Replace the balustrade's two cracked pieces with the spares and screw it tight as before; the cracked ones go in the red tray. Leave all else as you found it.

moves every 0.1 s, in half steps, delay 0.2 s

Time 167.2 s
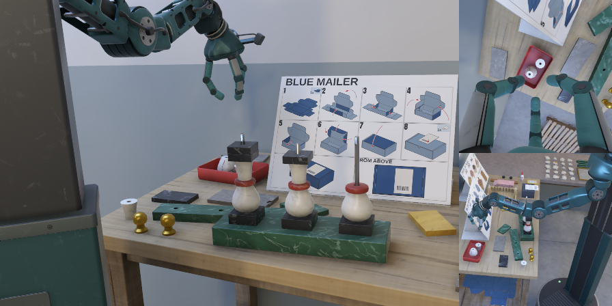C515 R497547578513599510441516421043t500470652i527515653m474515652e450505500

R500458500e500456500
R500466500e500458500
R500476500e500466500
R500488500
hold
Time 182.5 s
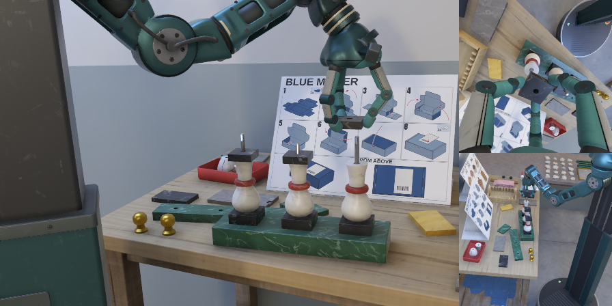C515 R548548469499600500407499536045t500472651i529517652m472516652e473510453

Ri475488489m525488489
R498500499i475488489m525488488
Ri474488489m525488488
Ri474488489m525488489
R500504500i474488489m525488489
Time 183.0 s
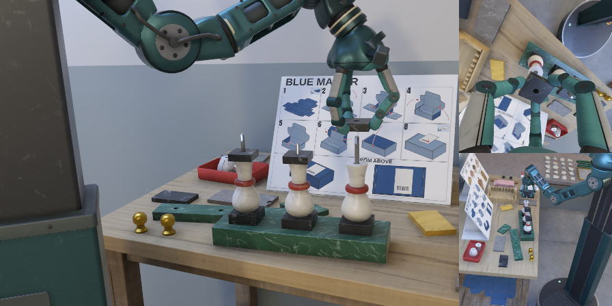C515 R550549468500600500407500536045t500472651i529517652m472516652e474510453

R500510500i474488489m525488489
R498514499501502498500i474488489m525488489
R498518499i474488489m526488489
R498526499i474488488m526489488
R500534500i474488488m526489488
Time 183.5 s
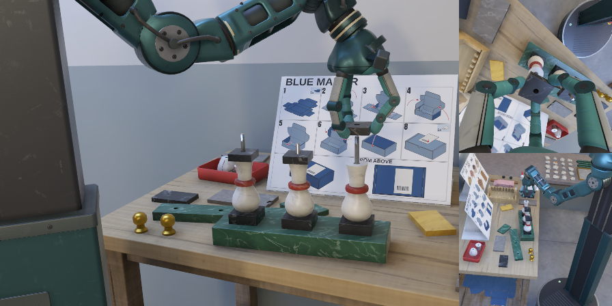C515 R550551468500600500407500536045t500472651i529517652m472516652e473510453

R500540500i474489488m526489488
R500542500i474489489m526489489
R498538499i473488488m525489489
R498526499i473488488m525490489
R498514499t500506498i486494496m513495496
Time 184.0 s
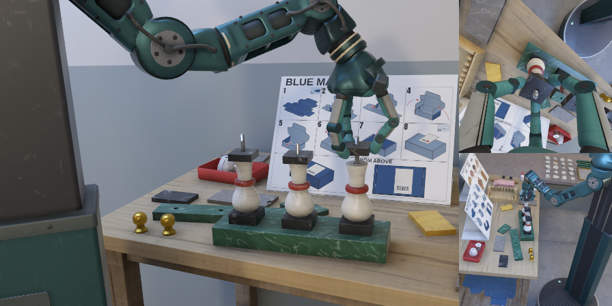C515 R550559468500600501407500536045t500473650i529517652m473516651e471512452

R498506499t500499500i500500501m501500500
Ri501501500m499500500
Rt500498500i502501500m499500500
Rt500498500m499500499
Rt500497500i502501500m499501500
